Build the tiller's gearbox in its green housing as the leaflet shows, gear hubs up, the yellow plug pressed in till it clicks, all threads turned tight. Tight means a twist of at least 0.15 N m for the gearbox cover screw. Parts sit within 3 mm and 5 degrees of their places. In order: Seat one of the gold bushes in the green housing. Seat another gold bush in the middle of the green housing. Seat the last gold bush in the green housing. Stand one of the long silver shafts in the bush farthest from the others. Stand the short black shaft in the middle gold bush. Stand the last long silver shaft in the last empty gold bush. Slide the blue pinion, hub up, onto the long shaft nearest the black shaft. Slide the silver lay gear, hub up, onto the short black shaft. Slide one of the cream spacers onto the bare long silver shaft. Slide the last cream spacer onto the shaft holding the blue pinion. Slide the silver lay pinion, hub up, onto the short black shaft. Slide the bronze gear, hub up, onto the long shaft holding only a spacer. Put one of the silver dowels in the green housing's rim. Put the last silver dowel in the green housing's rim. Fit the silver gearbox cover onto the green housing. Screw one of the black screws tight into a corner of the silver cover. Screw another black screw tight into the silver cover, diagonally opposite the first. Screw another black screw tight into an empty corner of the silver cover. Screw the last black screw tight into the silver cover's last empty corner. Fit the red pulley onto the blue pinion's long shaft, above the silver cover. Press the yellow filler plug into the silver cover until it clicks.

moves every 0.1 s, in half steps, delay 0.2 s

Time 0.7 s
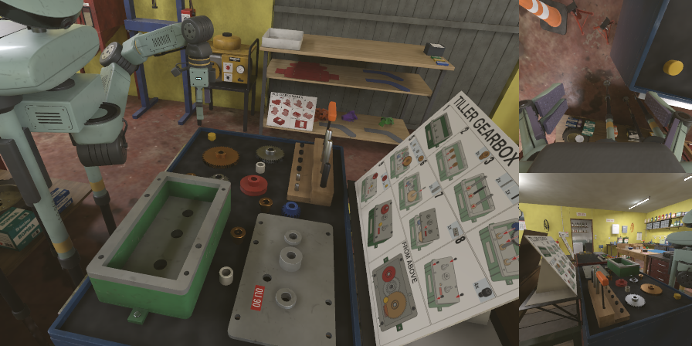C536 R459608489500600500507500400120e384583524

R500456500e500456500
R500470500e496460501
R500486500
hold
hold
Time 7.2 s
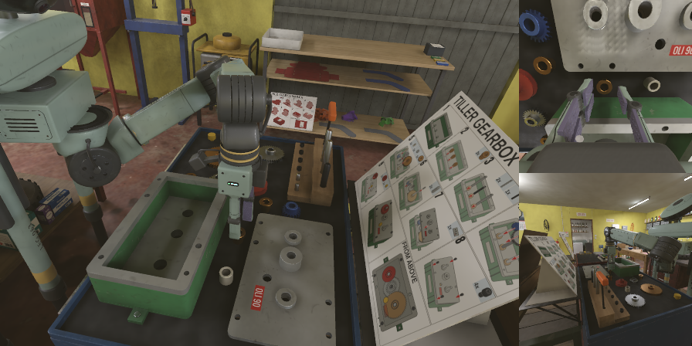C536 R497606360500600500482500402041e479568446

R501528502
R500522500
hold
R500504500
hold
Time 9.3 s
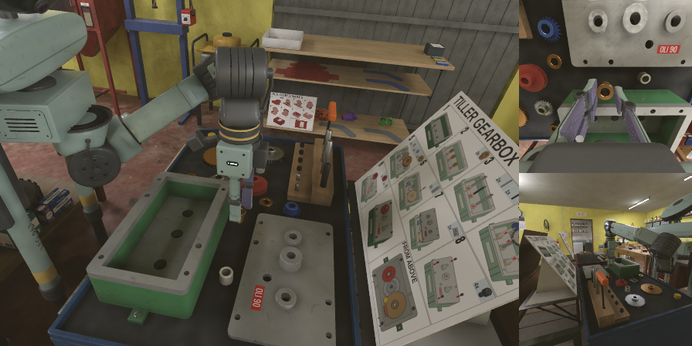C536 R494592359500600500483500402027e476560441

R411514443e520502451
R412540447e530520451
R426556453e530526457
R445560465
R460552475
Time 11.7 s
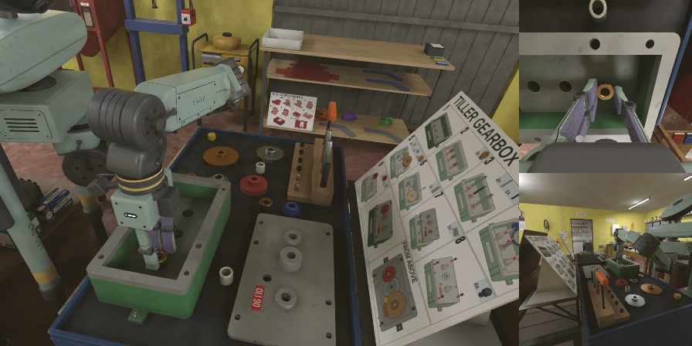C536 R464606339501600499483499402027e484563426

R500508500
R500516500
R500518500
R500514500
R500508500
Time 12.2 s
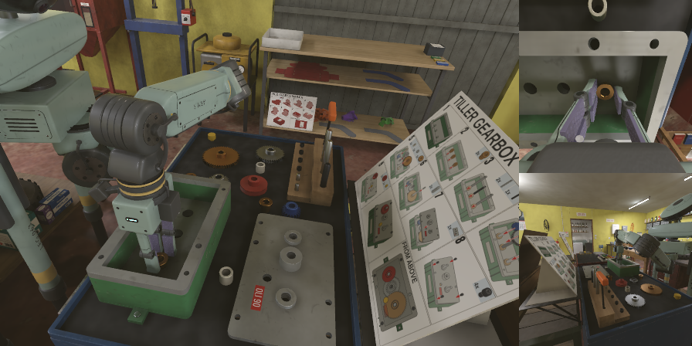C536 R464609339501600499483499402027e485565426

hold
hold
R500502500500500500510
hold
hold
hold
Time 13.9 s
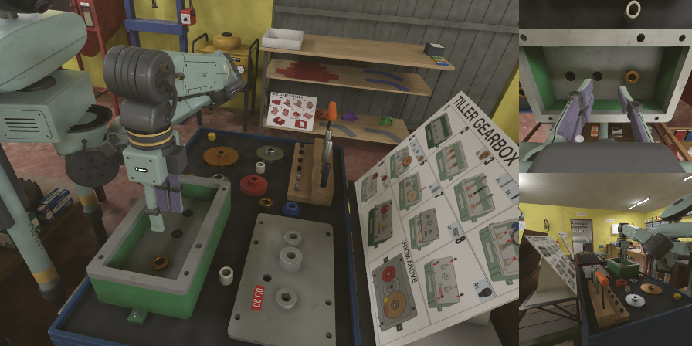C536 R464596359500600499483499402041e480566443

R503478607e434504602
R504488609e409494611
R502496609e401500604
R501512605e391506599
R502536593e383506589
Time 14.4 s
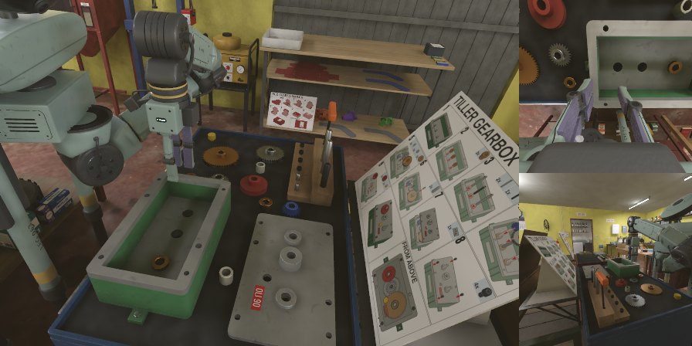C536 R465591387500600499483499402041e462569469

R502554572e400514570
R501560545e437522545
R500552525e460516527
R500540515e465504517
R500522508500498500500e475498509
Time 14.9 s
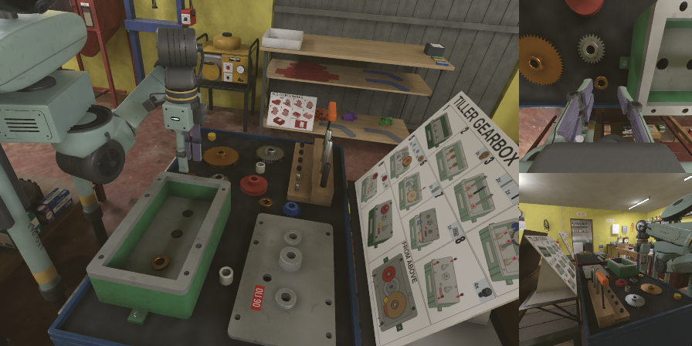C536 R465603403500600500483500402041e441573485

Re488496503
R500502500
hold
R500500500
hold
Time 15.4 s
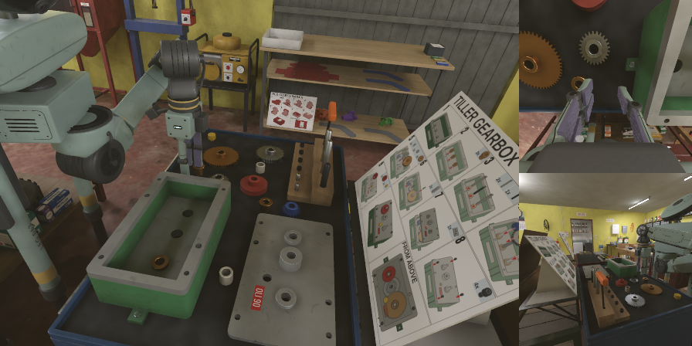C536 R465606404500600500483500401041e437572486

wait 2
R505494511
R512490522
R519496534e472504511
R520504538e458496513
R517506533e464498512
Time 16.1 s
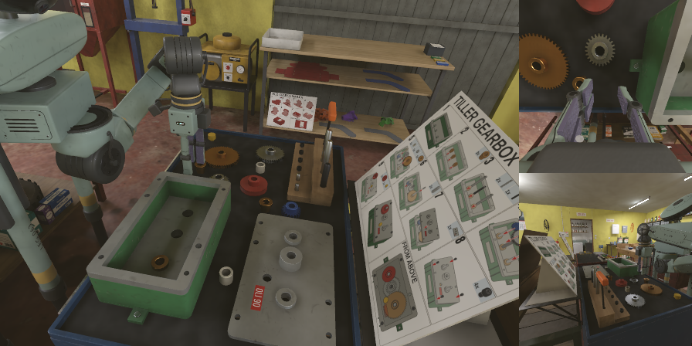C536 R467605407500600500483500401041e437574487

R512506522e483504506
R507504511
hold
hold
hold
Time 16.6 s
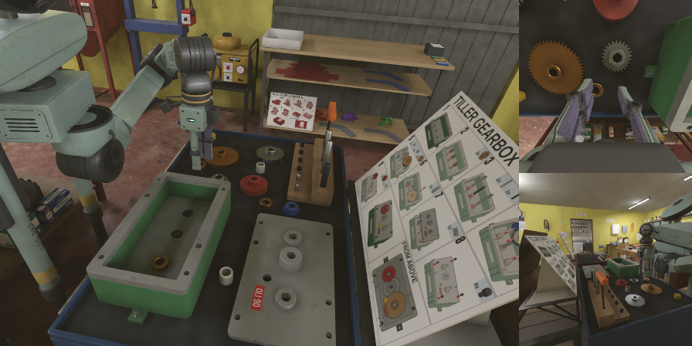C536 R470606414500600500483500401041e430574489

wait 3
R499496511e485498504
R495494522e469496506
R494496524e463496508
R495504520e467496507
R497506511e478496504
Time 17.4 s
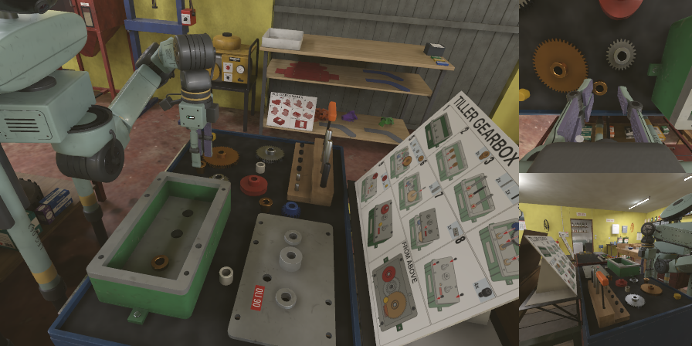C536 R469605416500600500484500401041e427574490

hold
hold
hold
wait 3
R500512500
R500526500
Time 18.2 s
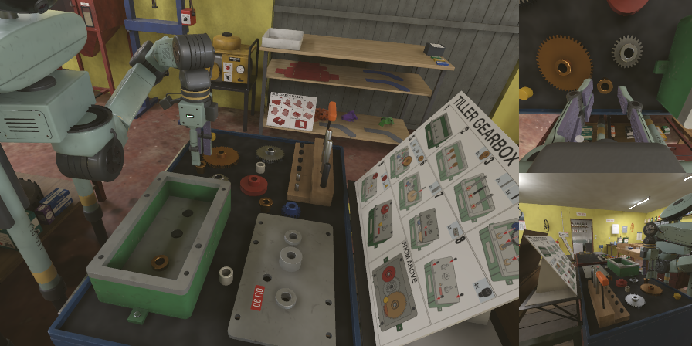C536 R469606418500600500483500401041e422573491

R501530502
R501522502
R500512500
hold
hold
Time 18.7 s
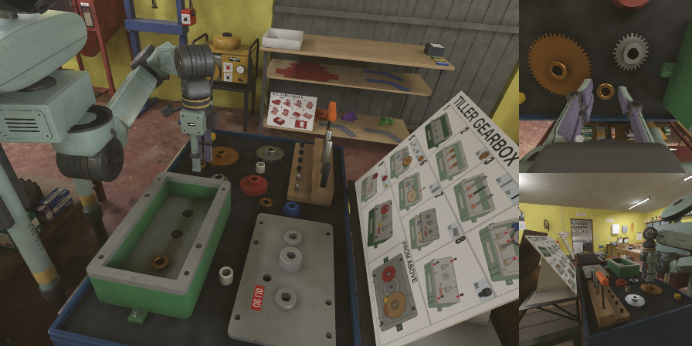C536 R469611419500600500483500401041e422576492

R500500500500502500460
hold
hold
hold
hold
hold
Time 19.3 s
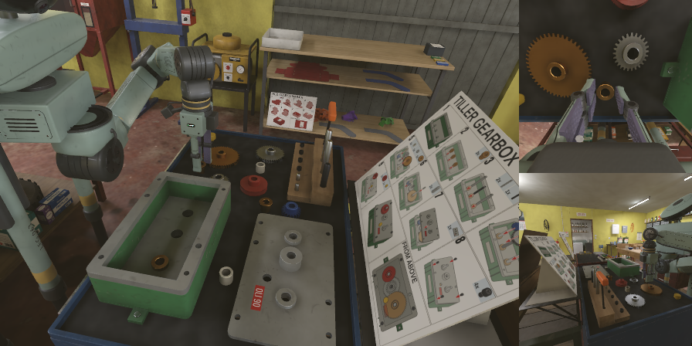C536 R469612418500600500483500402029e423576492

hold
hold
R499496498
R500478494
R500458485e507468486
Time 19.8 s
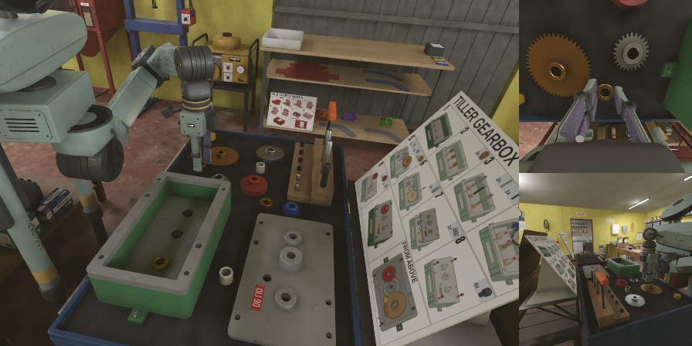C536 R469612418500600500483500402027e423576492

R498442459e522444472
R497432433e538428457
R498430414e547420444
R498436407e563438442
R497448402e595466438
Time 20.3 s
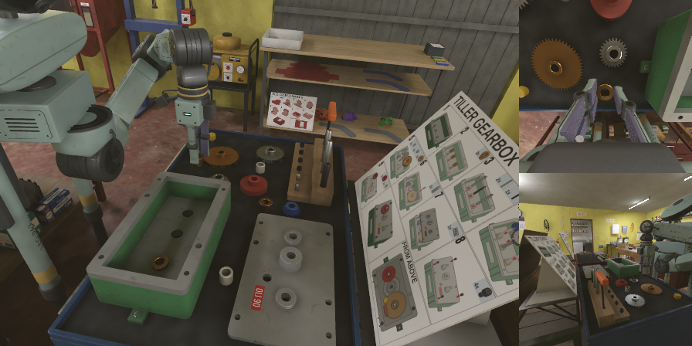C536 R468600410500600500483500402027e427565486

R497464393e620488431
R499494393e623504424
R498516391e625516416
R496540400e607524420
R497554410e594532424
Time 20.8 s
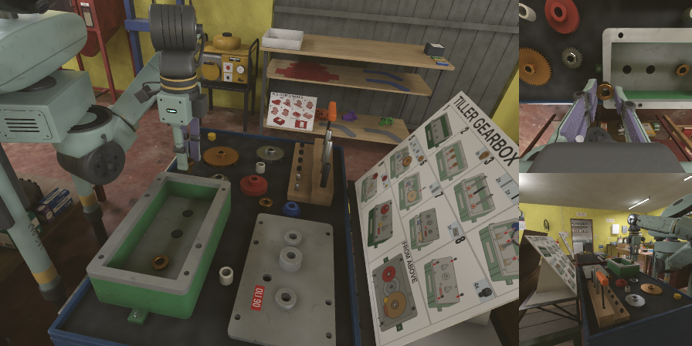C536 R468590381500600501483501402027e459557463

R498554422e568524435
R499548434e553522443
R499534457e541524458
R499522473e530524473
R501512487e515514488
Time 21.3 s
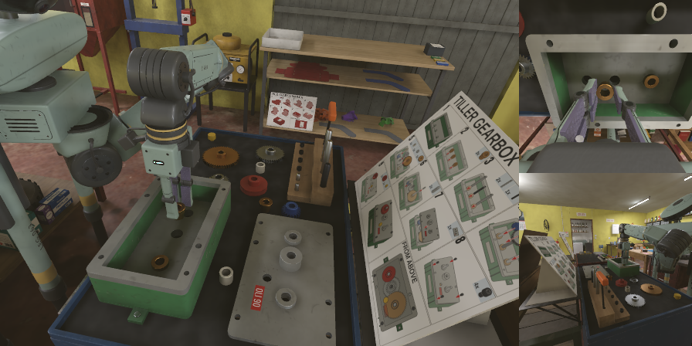C536 R467601362500600501483501402027e474562448

R501504496e505506497
hold
hold
hold
hold
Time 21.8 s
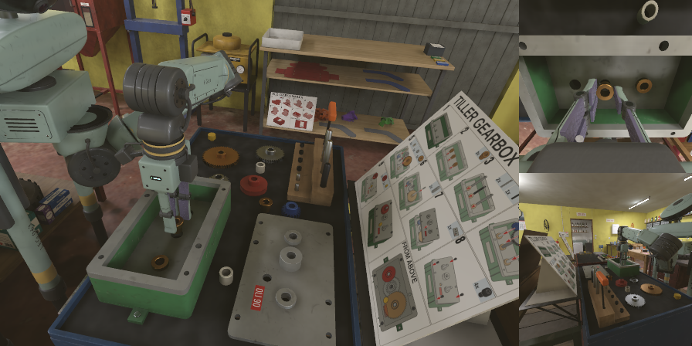C536 R467604358500600500483500402027e478565445

hold
R498506501
R498512501501500498500
R500512500
R500508500
R500506500
R500506500
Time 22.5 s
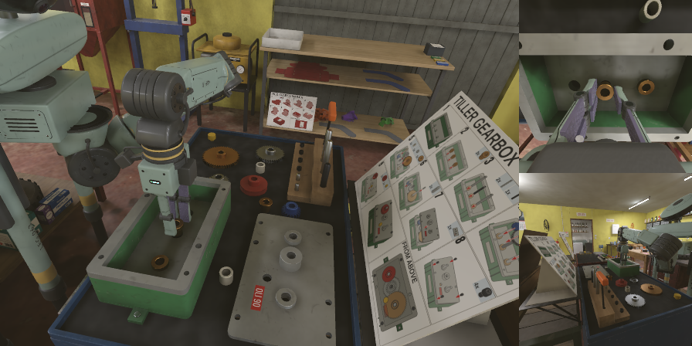C536 R467606358501600501483501402027e478565445

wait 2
R500502500
R500500500
R500498500498500501500
hold
R500498500498500501500
R500500500
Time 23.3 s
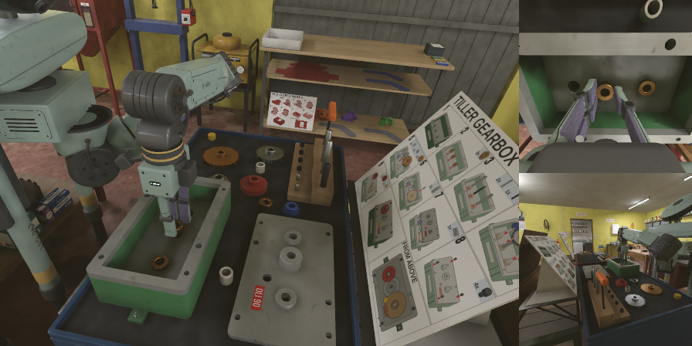C536 R467606358501600500483500402027e478565445

R500504500
R500506500
hold
hold
hold
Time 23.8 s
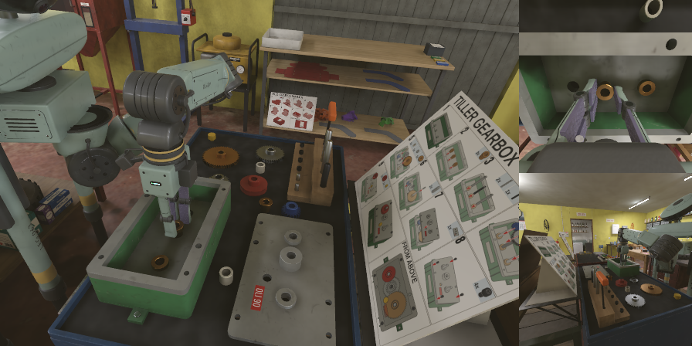C536 R467607358501600499483500402027e478566445

R500506500
R500514500
R500518500
R500516500
hold
hold
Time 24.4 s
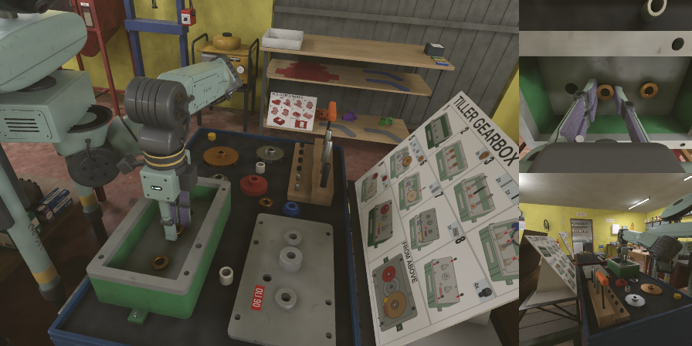C536 R467609358500600499483499402027e479567446

hold
R500502500500500500510
hold
hold
hold
R502490501
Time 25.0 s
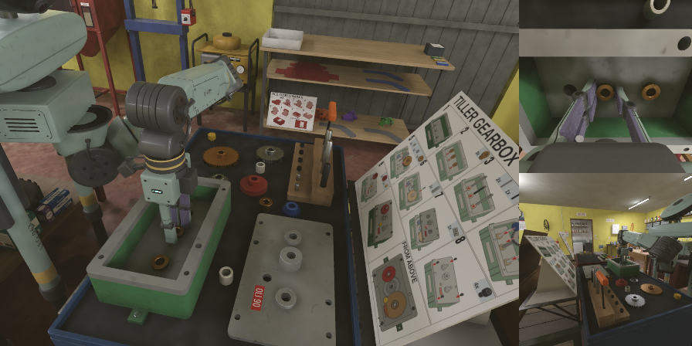C536 R467610358500600499483500402033e479568446

R505472503
R515450509500492500500
R532434519501480502500
R551434530502470501504
R568446540502462499500
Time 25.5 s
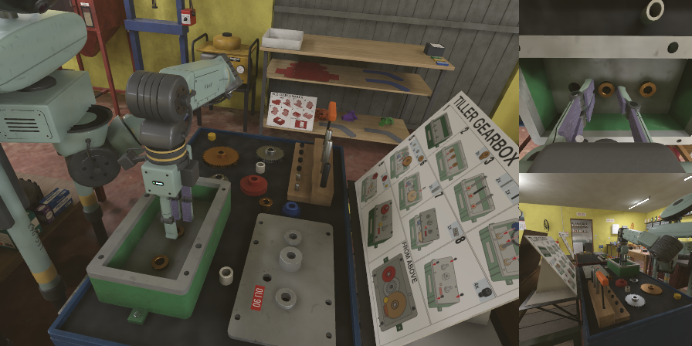C536 R468605359501600499485499401037e478566446

R578464546500456500500e469484533
R585482550500452500500
R590496553502446499500
R590504553501446498500
R585516550499450498500
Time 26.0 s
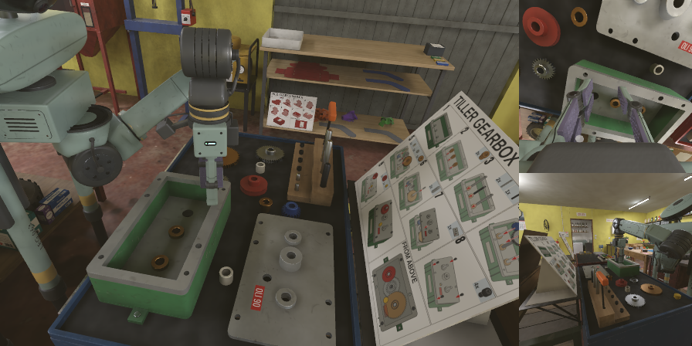C536 R486593369499600500520500402041e471562453

R576536544499458498500
R561550536502466499500
R544550526502476499500
R529542517499484498500
R520532511499490498500
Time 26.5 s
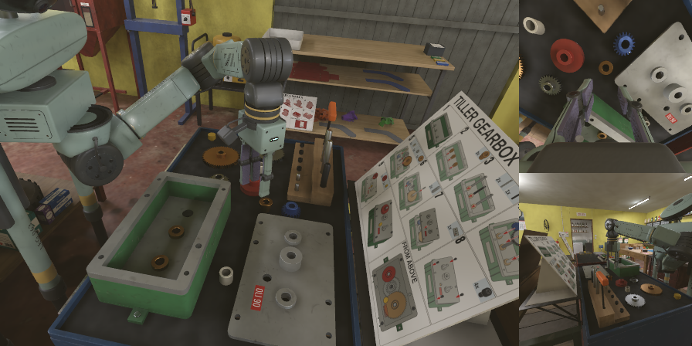C536 R506599381499600500557500418041e469564459

R512518505499494498500
R504508501
hold
hold
hold
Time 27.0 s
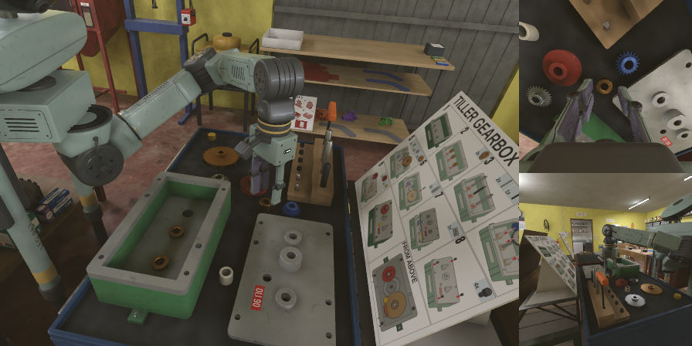C536 R511606384500600500565500424041e469567461

hold
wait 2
R501514502
R499528502
R499530502
R500522500
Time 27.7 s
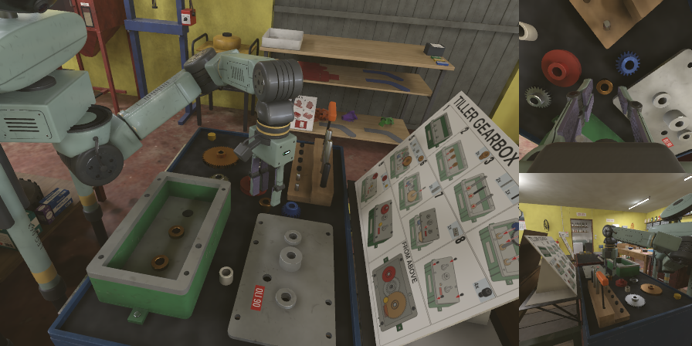C536 R511608384500600500565500424041e469568461

R500512500
hold
hold
R500500500500500500460
R500500500500500500460
R500500500500500500460
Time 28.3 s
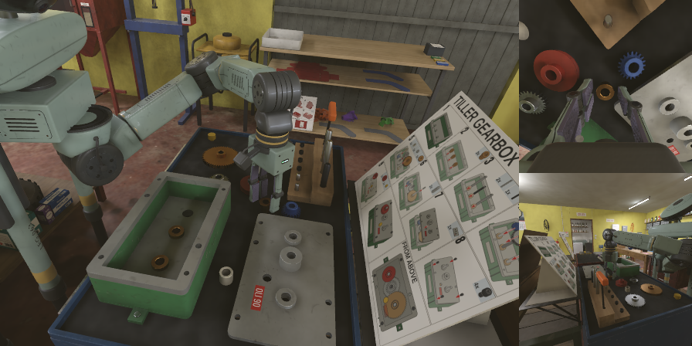C536 R511612384500600500565500424041e469570462

R500500500500500500462
hold
hold
hold
hold
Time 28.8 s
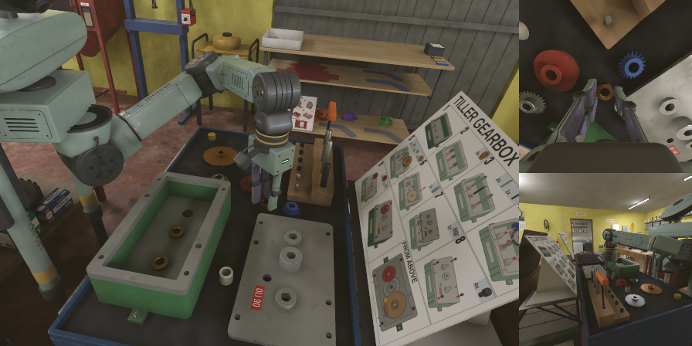C536 R511612384500600500565500424028e469570462

R500498500
R498482499
R493460498
R480436495e485462490
R462420489500498500500
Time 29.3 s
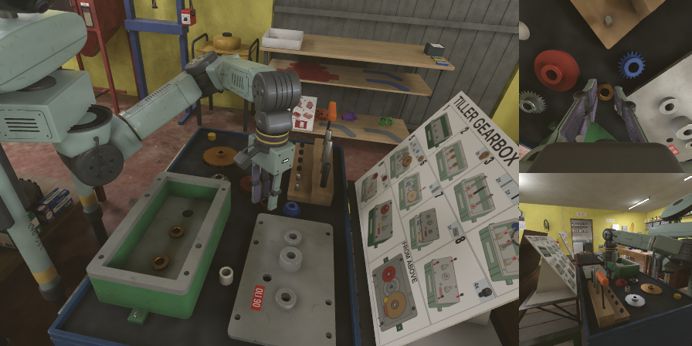C536 R511610384500600500565500424027e469569462

R446416485500496500500
R433424482501496502500
R418450478501496502500e488480495
R409476474501494502500e499498498
R402496474501494502500e496498501
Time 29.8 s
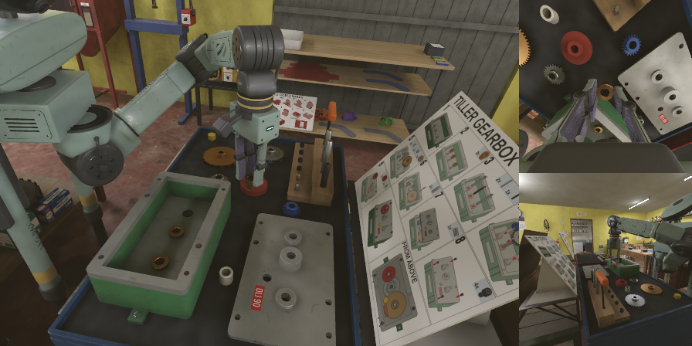C536 R500592381500600500566499425027e464559459

R402508474501494502500e492492500
R409528476501494502500e512512499
R424544479501494502500e520522499
R455556485
R480558493
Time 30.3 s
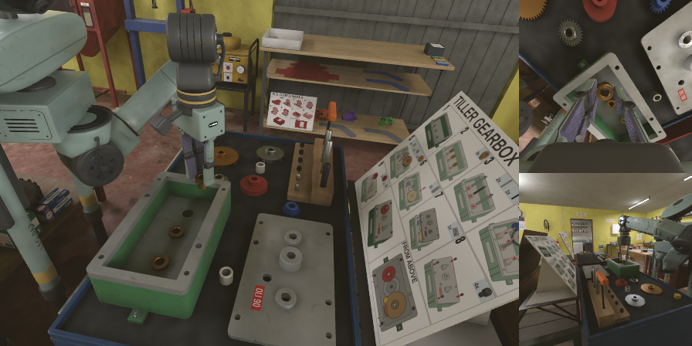C536 R474592374501600500570500429027e464559459

R493548498
R498532501498500501500
R500514500
hold
R500500500
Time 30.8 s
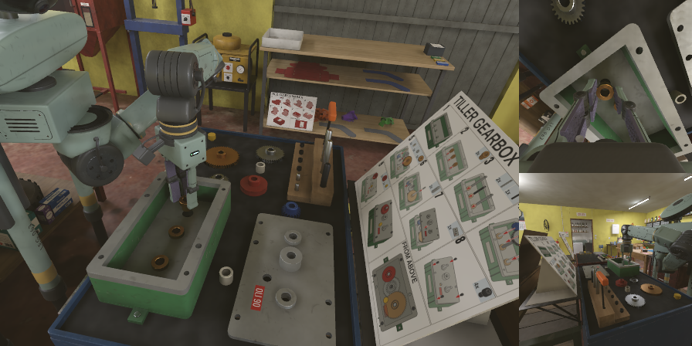C536 R470603373500600500571500430027e466563460

hold
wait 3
R500506500
R500512500499500498500
R500512500
R500508500
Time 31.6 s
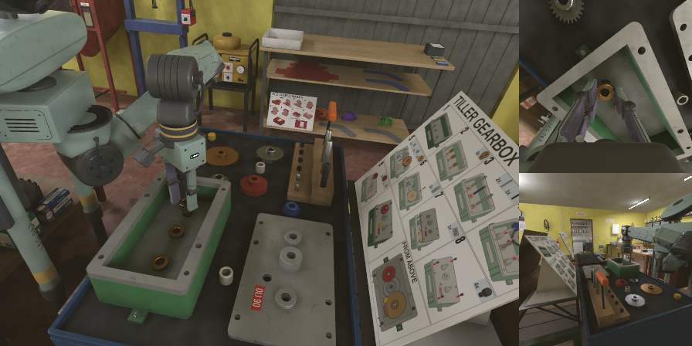C536 R469604373500600500571500430027e466563461

R500506500
R500506500
hold
hold
hold
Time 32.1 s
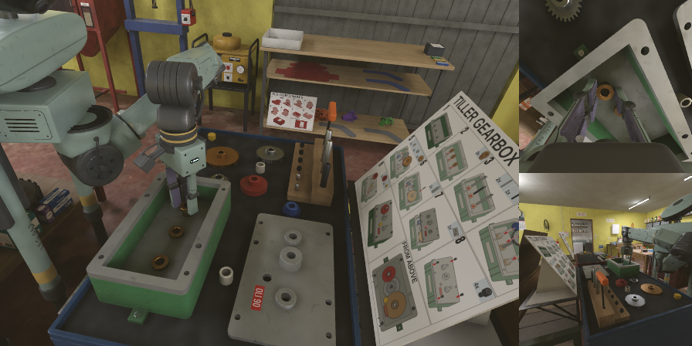C536 R470607373501600500571499430027e466564461

R500508500
R500514500
R500518500
R500516500
hold
hold
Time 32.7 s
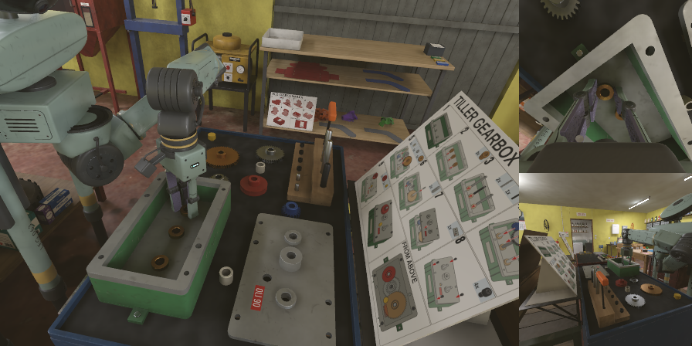C536 R469610373501600500571499430027e467565462

hold
R500502500500500500510
hold
hold
hold
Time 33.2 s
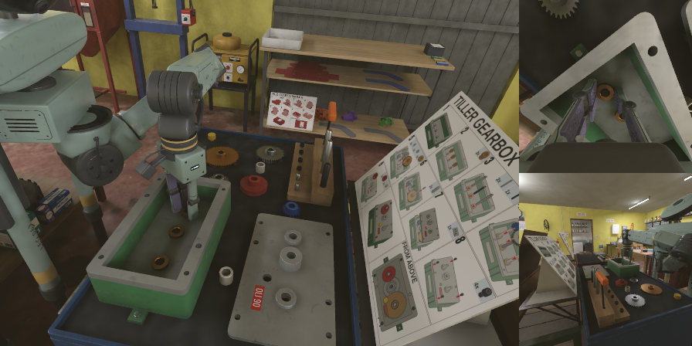C536 R469610373501600500571499430031e467566462

R500488500
R500464500
R507438504
R519414508501500502500
R542416520501508502500
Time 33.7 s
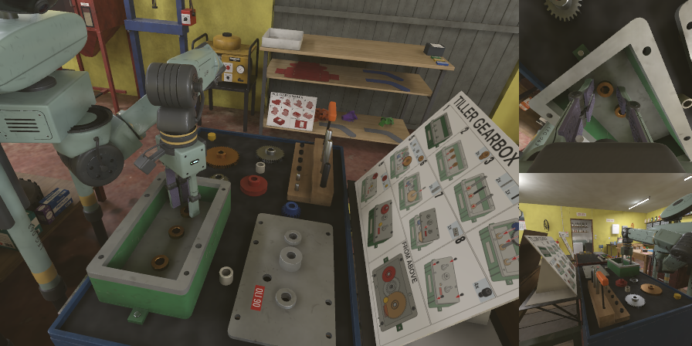C536 R470604373501600500571499430037e466564461

R573440535501524502500
R597466547500532500488e518532506
R604482549502532499500e506518507
R604482549502532499500e498504507
R606482551501532498500e492492502
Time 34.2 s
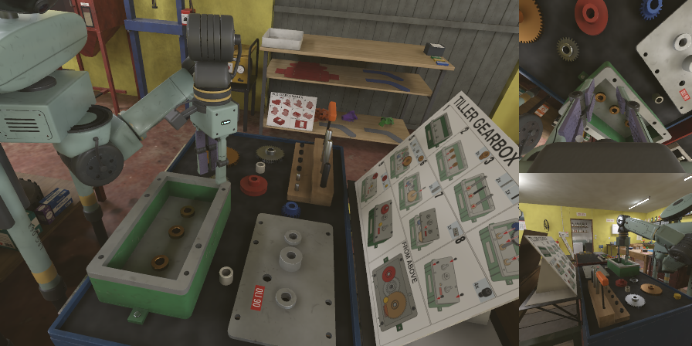C536 R486590381499600499559500419034e468566461

R606484551501532498500e495490497
R606484551501530498500e508498490
R606484551501530498500e512494482
R606484549501530498500e510486477
R606484551501532498500e510480468
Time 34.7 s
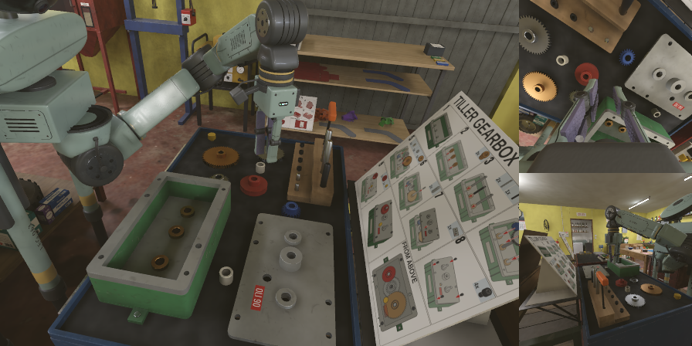C536 R513585394499600499534500406025e468565460

R604484549501532498500e513478462
R599484546501528496500e516480457
R583486540501524496500e514482459
R564490531501518496500e515486463
R545494521501512498500e511490470
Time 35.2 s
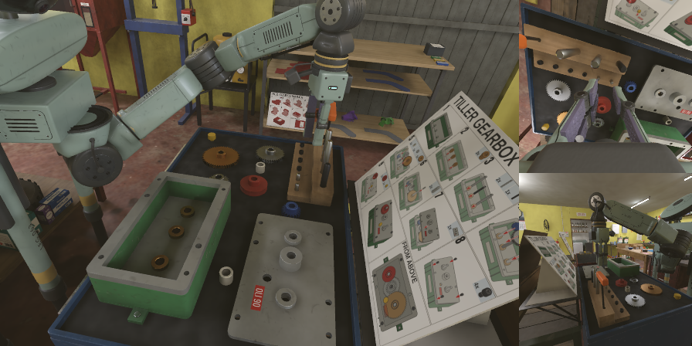C536 R541580407499600499506500400025e473560449

R528498511501508498500
hold
hold
hold
hold
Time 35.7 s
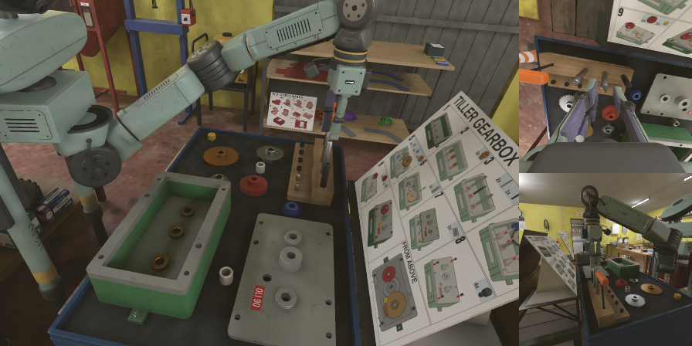C536 R547579410500600500500500400025e475559445

hold
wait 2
R501518502
R499540502
R499556502
R500558500
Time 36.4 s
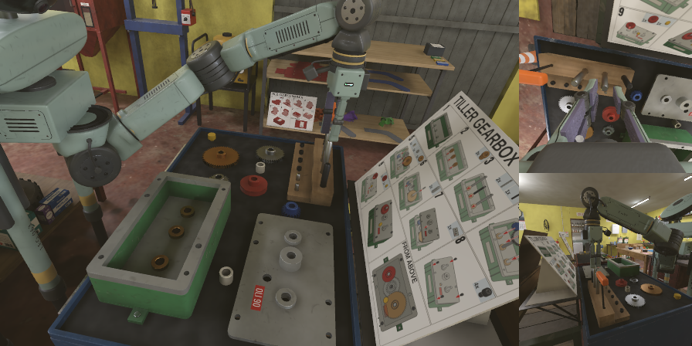C536 R547582410500600500500500400025e474560445

R500558500
R500558500
R500548500
R500532500
R500516500
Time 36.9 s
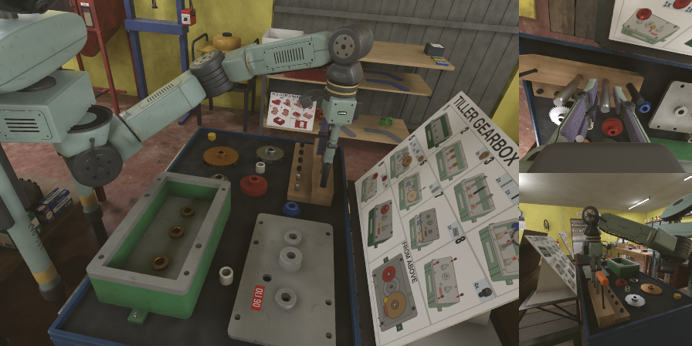C536 R547597410500600500500500400025e474567453

hold
hold
R500500500500500500474
hold
hold
hold
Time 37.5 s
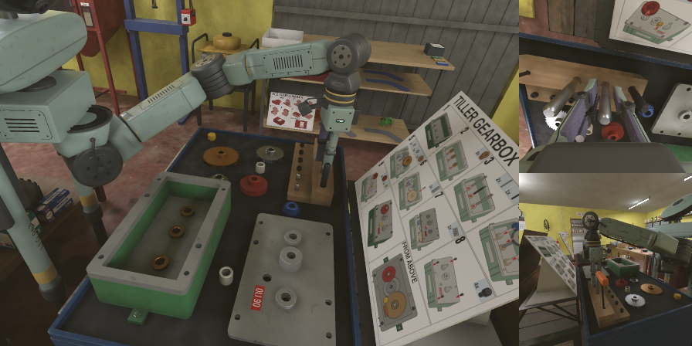C536 R547600410500600500500500400025e474569455

hold
hold
R500496500
R500482500
R500464500
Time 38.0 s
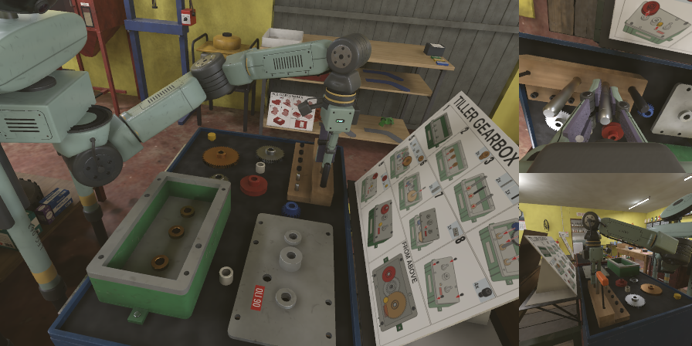C536 R547600410500600500500500400013e474569455

R500450500
R498446499
R489450490
R478458479
R455468462
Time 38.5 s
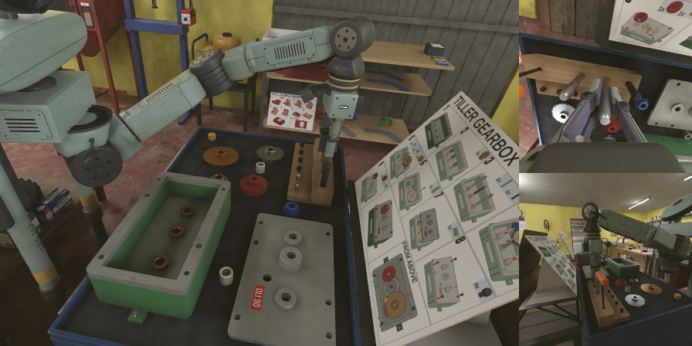C536 R547590410500600500500500400013e474564450

R436480446
R424484437e476478512
R418486431e479476506
R417486429e482478501
R417486429e486478495
